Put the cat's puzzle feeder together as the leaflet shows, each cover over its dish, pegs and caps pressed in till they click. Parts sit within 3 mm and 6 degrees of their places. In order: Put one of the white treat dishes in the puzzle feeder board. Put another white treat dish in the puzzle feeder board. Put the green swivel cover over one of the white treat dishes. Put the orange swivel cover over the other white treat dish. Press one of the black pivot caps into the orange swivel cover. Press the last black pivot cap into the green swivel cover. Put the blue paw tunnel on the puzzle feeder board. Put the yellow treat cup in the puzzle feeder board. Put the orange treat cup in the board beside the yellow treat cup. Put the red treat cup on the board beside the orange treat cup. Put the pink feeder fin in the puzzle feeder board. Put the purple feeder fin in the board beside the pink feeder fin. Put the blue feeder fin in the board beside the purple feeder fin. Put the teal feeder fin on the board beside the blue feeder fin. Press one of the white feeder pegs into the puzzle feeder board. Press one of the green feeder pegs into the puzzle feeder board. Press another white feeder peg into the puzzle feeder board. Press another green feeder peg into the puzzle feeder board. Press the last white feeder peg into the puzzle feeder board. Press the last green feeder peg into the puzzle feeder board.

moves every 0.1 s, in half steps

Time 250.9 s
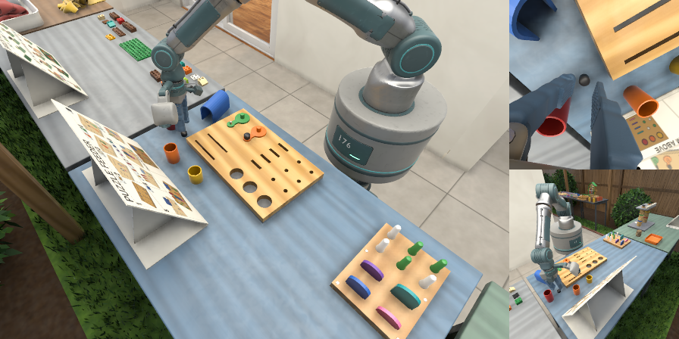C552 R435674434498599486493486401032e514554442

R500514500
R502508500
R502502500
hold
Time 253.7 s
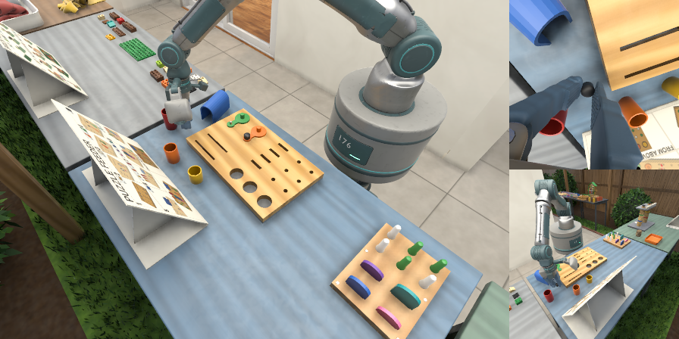C552 R441671436499599487514487402020e517548443

R595468513500436498500
R604466513501428498500
R603468512501430498500
R595474511501438498500
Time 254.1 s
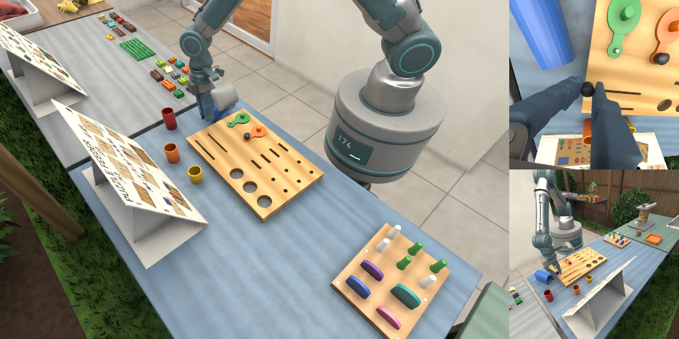C552 R462665438505599488559488420020e527534444

R586484510501450498500
R574494510500462497500
R556508506500474497500
R538520503502484499500
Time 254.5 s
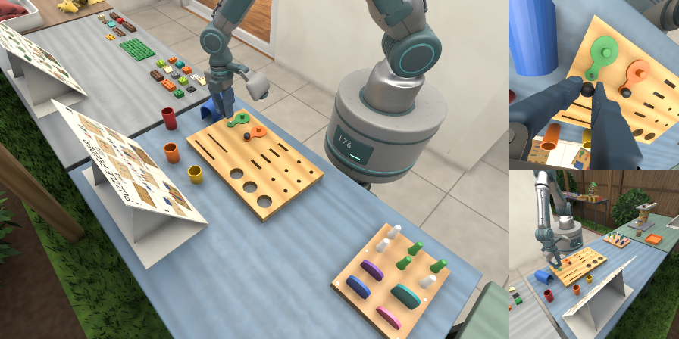C552 R477664440509599490580487442020e534528444

R520524500502492499500
R508520502
R503512501
R503504501
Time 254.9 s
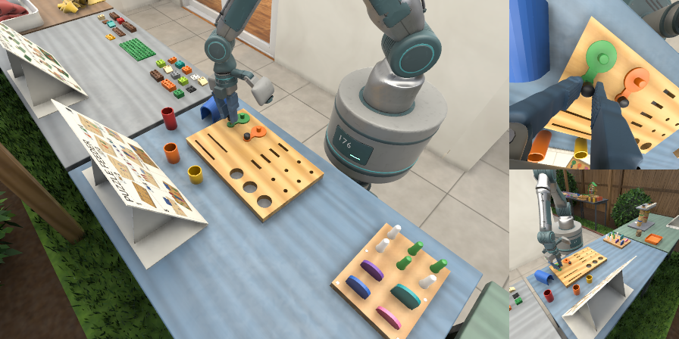C552 R479669440510599491582487444020e532530444

R502500499
hold
hold
hold
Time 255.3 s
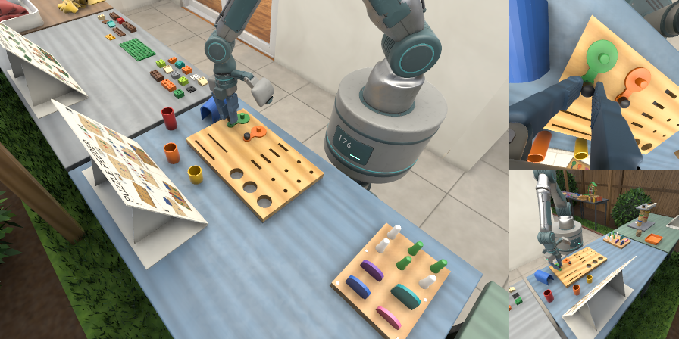C552 R479669440510599491582487444020e532530444

R504502502
R504508502
R504508502
R503506501
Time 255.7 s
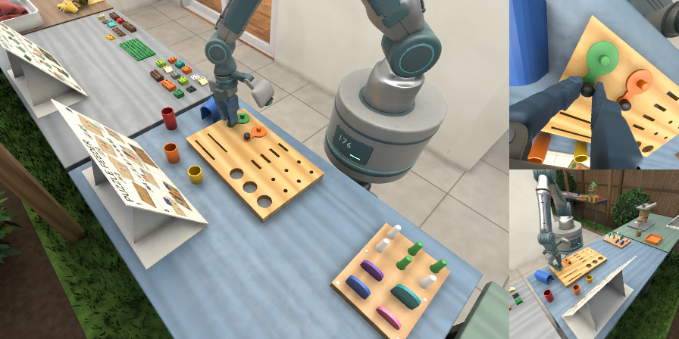C552 R479671441510599491582487444020e531531444

R503504501
R502506499
R502508499
R502512499
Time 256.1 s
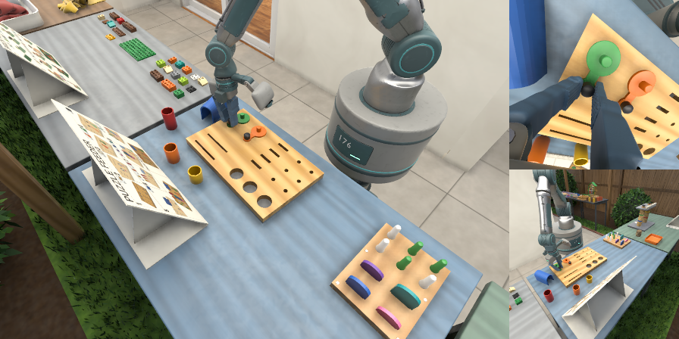C552 R479673441510599491582487444020e530532444

R503512501
R503510501
R503510501
hold
R503502501
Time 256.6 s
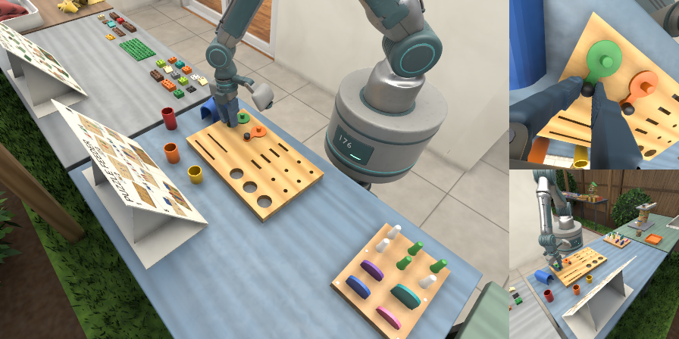C552 R479674441510599491582487444020e529533444

R503496501
R503494501
hold
hold
R503494501501500502510
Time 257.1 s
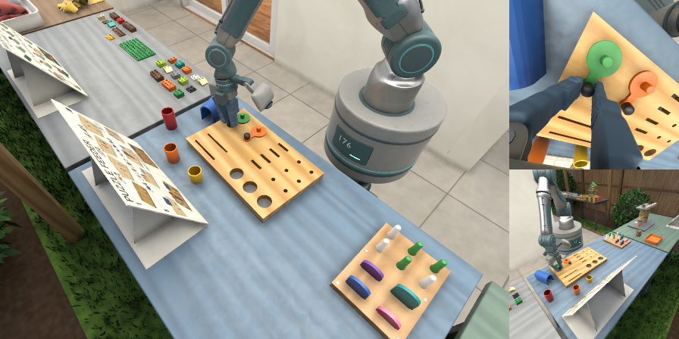C552 R479674441510599491582487444020e529533444

R503494501501500502508
hold
R501496502500500500500
hold
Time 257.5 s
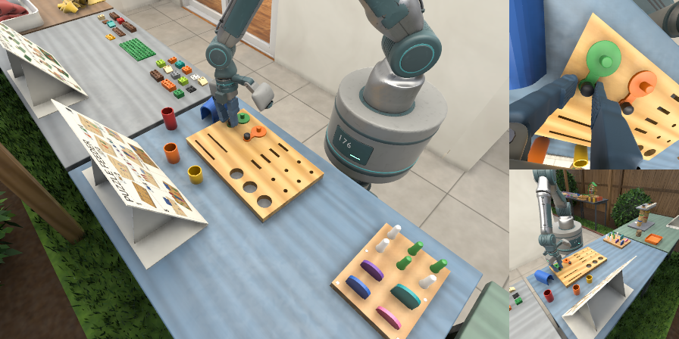C552 R479673441510599491582487444028e529532444

R503494501
R503484501
R503468501
R501456502501498502517
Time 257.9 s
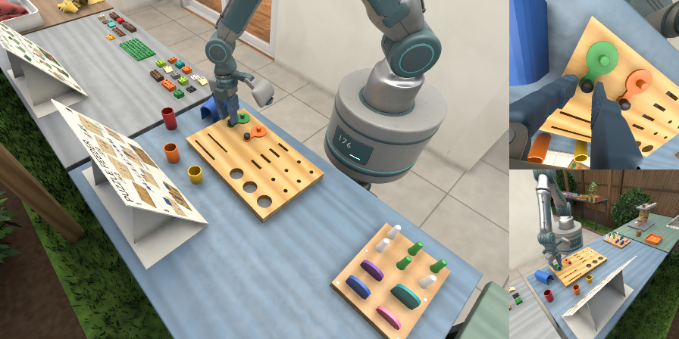C552 R479669441510599491582487444028e531530444

R497450509
R486450526502494503539
R476454547504492507500
R467460561505490508500
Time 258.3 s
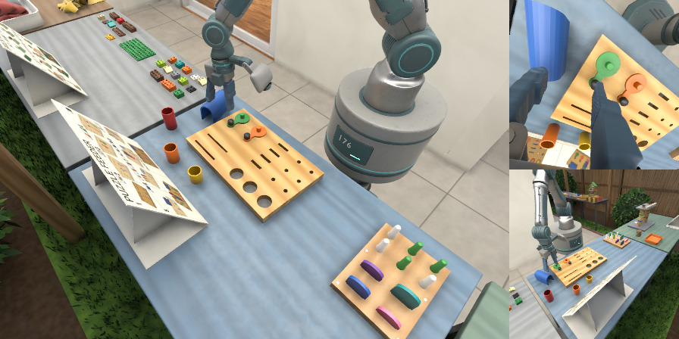C552 R475659448506600494585492448070e536526446

R465470566505488509500
R468482560505490509500
R471492555504492507500
R477504542505494504500
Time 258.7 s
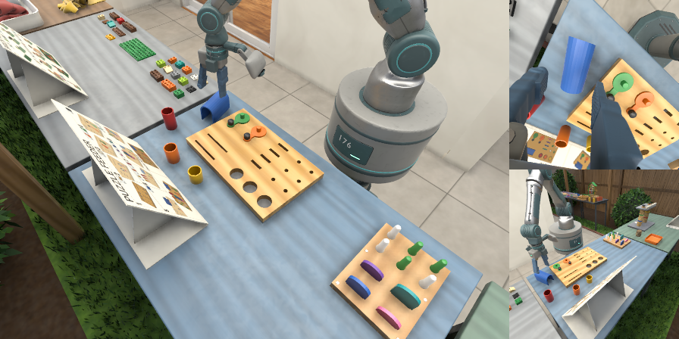C552 R468656461502600497589497454070e536526451

R485516528504496503500
R494520514
R501518506501500502500
R503514501
